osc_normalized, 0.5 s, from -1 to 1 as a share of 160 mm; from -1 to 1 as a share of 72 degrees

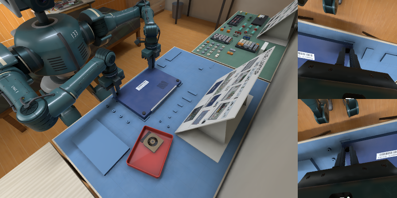R 329 59 43, 0 1 -100, -1 100 1, 14. L 329 335 42, 0 0 -100, 0 100 0, 14. Base. Camera 800 -222 594, -44 48 -76, 77 64 -3

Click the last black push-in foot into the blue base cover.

[-0.005, 0.000, -0.074, 0.000, 0.000, 0.000, 1.00, 0.001, -0.003, -0.064, 0.000, 0.000, 0.000, 1.00, 0.000, 0.000, 0.000]
